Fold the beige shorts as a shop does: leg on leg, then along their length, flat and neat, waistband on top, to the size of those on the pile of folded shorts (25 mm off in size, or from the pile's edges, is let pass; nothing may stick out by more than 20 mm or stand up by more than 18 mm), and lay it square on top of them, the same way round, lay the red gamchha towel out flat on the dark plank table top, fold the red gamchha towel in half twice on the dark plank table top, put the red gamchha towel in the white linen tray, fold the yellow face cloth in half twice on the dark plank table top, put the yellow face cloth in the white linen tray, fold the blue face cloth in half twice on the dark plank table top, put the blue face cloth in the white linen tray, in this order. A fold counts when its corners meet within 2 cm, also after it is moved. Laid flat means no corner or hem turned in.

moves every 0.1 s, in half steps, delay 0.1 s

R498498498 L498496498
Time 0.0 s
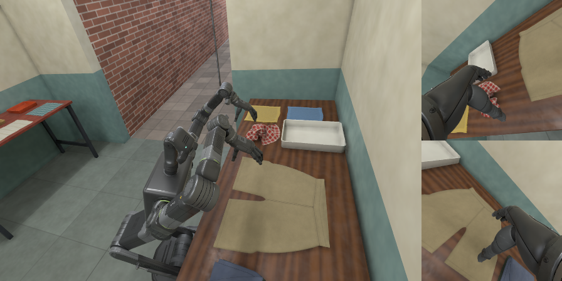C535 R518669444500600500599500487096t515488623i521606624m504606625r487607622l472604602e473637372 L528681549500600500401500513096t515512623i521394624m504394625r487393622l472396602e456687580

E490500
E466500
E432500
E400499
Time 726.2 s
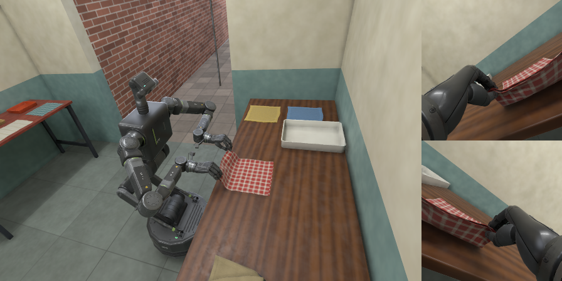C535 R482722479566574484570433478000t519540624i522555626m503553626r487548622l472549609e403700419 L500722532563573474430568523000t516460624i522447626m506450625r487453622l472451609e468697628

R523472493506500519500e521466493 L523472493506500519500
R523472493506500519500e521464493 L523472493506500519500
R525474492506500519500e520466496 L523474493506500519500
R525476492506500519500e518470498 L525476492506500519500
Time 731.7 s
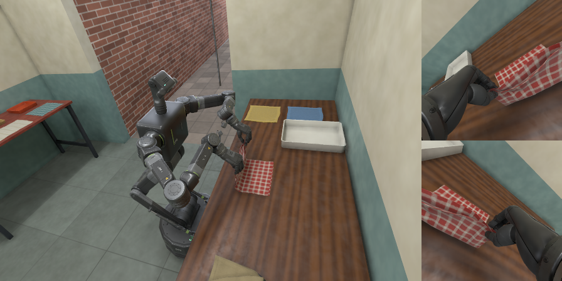C535 R507707471506600504595495470000t519540624i522555626m503553626r487548622l472549609e440677410 L524707525503600493405505531000t516459624i522447626m504451625r487453622l472451609e507673614

B502500500
hold
hold
hold
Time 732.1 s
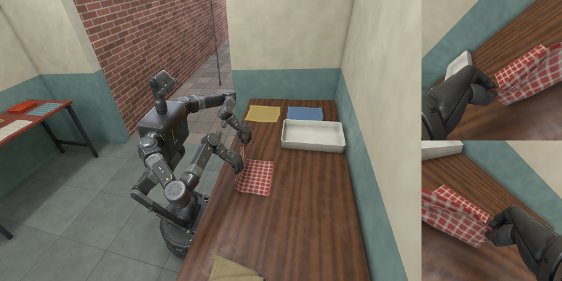C535 R506707471506600504595495470000t519540624i522555626m503553626r487548622l472549609e441677409 L524707525503600494405505531000t516459624i522447626m504451625r487453622l472451609e508673614

R506498498501500502500 L508498497501500502500
R515498493502500506500 L516498497502500506500
R526500489503500508500 L527500493503500508500
R533502485503502509500 L535502491503500509500
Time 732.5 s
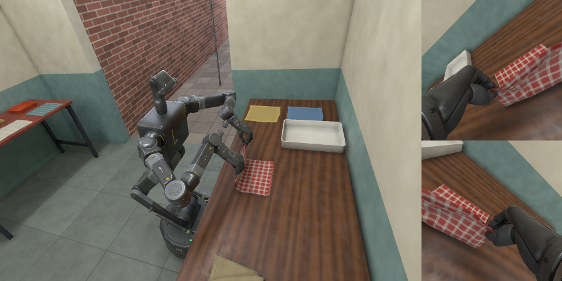C535 R508707470504600504595498470000t519540624i522555626m503553626r487548622l472549609e442677410 L526707524501600494405502531000t516459624i522447626m504451625r487453622l472451609e508673613

R537504486504502511500 L539504489504500511500
R537504486504500511500 L539504489504500511500
R536508488504500511500 L537508490504500511500
R534512489503500509500 L536512488503500509500
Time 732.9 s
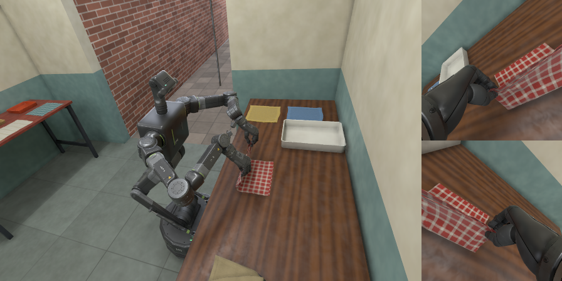C535 R516708467496600507595506469000t519540624i522555626m503553626r487548622l472549609e444677411 L533708522493600497405494531000t516459624i522447627m504451625r487453622l472451609e509673610

R534516489503500509500 L534518489503500509500
R534520489503500509500 L532520489503500509500
R532522487503500508500 L530522490503500508500
R528522491502500506500 L530522490502500506500
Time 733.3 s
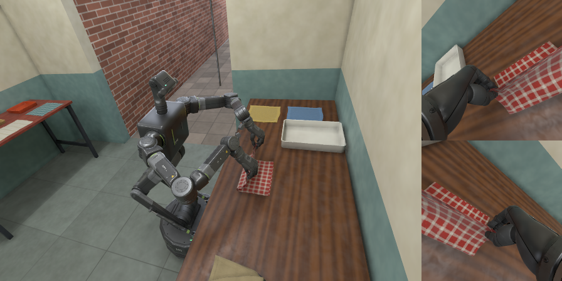C535 R523712465489599509594514469000t519540624i522555626m503553626r487548622l472549609e448678414 L540712520486599499406486531000t516459624i522447627m504451625r487453622l472451609e510674606

R528522491501500504500 L529524493501500504500
R527524491501500504500 L527524491501500504500
R521522493 L521520493
R513516496 L515514495e503500489
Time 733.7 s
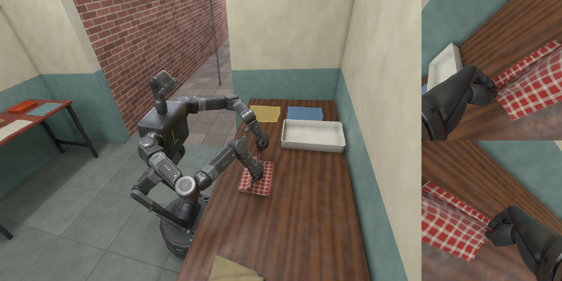C535 R528717463485598510594517470000t519540624i522555626m503553626r487548622l472549609e450679417 L546717518482598501406483531000t516459624i522447627m504451625r487453622l472451609e511676602

R506508498 L506506498
L500500500
hold
R498496501
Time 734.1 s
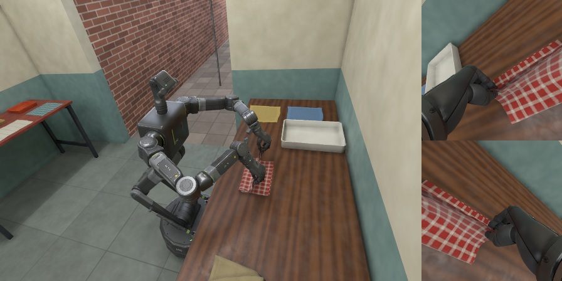C535 R530719463485598510594517470000t519540624i522555626m503553626r487548622l472549609e451680418 L547719518482598501406483531000t516459624i522447627m504451625r487453622l472451609e511676601

hold
hold
hold
hold
